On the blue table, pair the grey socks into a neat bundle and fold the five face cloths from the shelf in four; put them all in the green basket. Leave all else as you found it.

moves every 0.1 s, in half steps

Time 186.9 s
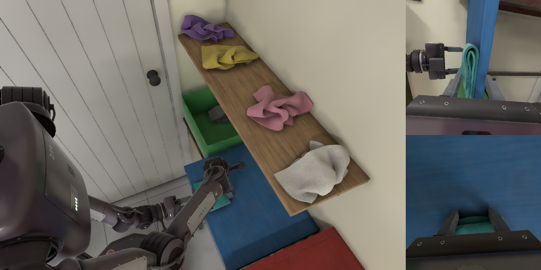C553 R513751370522597509537500407063e467669289 L483750358592517536485599494050e364684344

R476500490
R476498490
R480498492
R481498493
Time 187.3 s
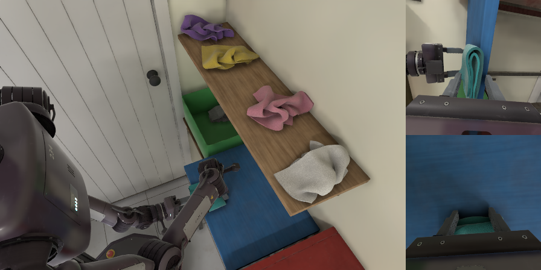C553 R509751369522597509537500407063e465672286 L483750358592517536485599494050e364684344

R486500492
R490500494
R494498498
hold
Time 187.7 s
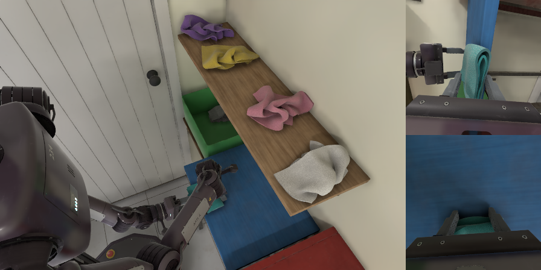C553 R507751368522597509537500407063e464674284 L483750358592517536485599494050e364684344

hold
L498500499500500500460
L498500499500500500460
L498498499500500500460
hold
L498498499500500500460
